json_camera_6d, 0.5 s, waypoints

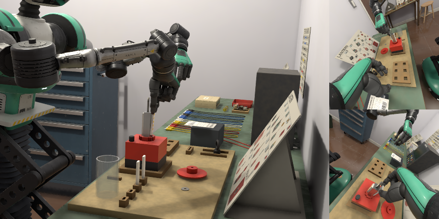R -29 -3 1232, -20 95 23, 25 -17 95, 2, tips 15 35 124, 16 59 126, 7 45 62, -10 43 56, -22 42 50. L 27 -93 1545, -21 97 14, -23 -19 96, 32, tips 15 -23 124, 23 -70 126, 6 -71 126, -10 -40 66, -22 -40 60. Base. Camera 438, 4 -98 -19
{"right": {"position": [-0.029, -0.003, 1.232], "rotation": [-0.947, -0.243, 0.208, 0.254, -0.173, 0.952], "gripper": 0.002, "thumb": [0.015, 0.035, 0.124], "index": [0.016, 0.059, 0.126], "middle": [0.007, 0.045, 0.062], "ring": [-0.010, 0.043, 0.056], "little": [-0.022, 0.042, 0.050]}, "left": {"position": [0.027, -0.093, 1.545], "rotation": [-0.951, -0.167, -0.260, -0.228, -0.188, 0.955], "gripper": 0.032, "thumb": [0.015, -0.023, 0.124], "index": [0.023, -0.070, 0.126], "middle": [0.006, -0.071, 0.126], "ring": [-0.010, -0.040, 0.066], "little": [-0.022, -0.040, 0.060]}, "base": [0.000, 0.000, 0.000]}

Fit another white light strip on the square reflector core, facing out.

{"right": {"position": [-0.030, 0.005, 1.232], "rotation": [-0.948, -0.250, 0.198, 0.256, -0.226, 0.940], "gripper": 0.000, "thumb": [0.016, 0.046, 0.121], "index": [0.018, 0.049, 0.122], "middle": [0.007, 0.045, 0.063], "ring": [-0.010, 0.044, 0.055], "little": [-0.022, 0.042, 0.050]}, "left": {"position": [0.027, -0.092, 1.545], "rotation": [-0.951, -0.167, -0.260, -0.228, -0.188, 0.955], "gripper": 0.032, "thumb": [0.015, -0.023, 0.124], "index": [0.023, -0.070, 0.126], "middle": [0.006, -0.071, 0.126], "ring": [-0.010, -0.041, 0.065], "little": [-0.022, -0.040, 0.060]}, "base": [0.000, 0.000, 0.000]}
